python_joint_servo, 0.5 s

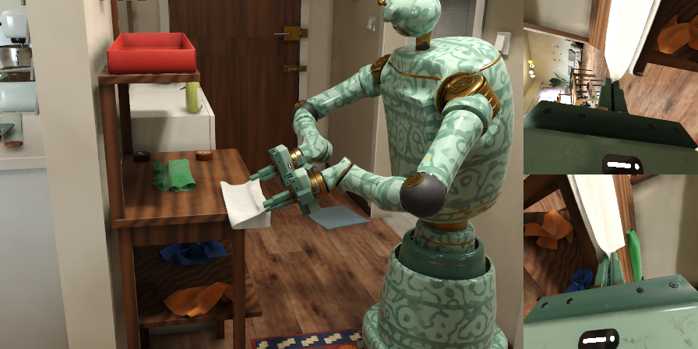R joints 72 34 -94 117 15 -95 33, 577 -92 801, 92 9 -37, 37 0 93, 2. L joints 67 41 -87 120 11 -88 27, 582 132 805, 93 -8 -37, -37 0 -93, 2. Torso joints 199. Base. Camera 848 1419 1324, -18 -93 -31, -98 19 0
right.servo_j([1.255, 0.593, -1.638, 2.047, 0.257, -1.652, 0.584])
right.gripper.move(0.002)
left.servo_j([1.163, 0.719, -1.515, 2.090, 0.188, -1.529, 0.463])
left.gripper.move(0.002)
torso.move(0.199)
base.move(0.000, 0.000, 0.000)

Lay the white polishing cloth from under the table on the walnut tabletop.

right.servo_j([1.247, 0.589, -1.636, 2.037, 0.252, -1.657, 0.590])
right.gripper.move(0.001)
left.servo_j([1.156, 0.711, -1.513, 2.083, 0.186, -1.539, 0.468])
left.gripper.move(0.000)
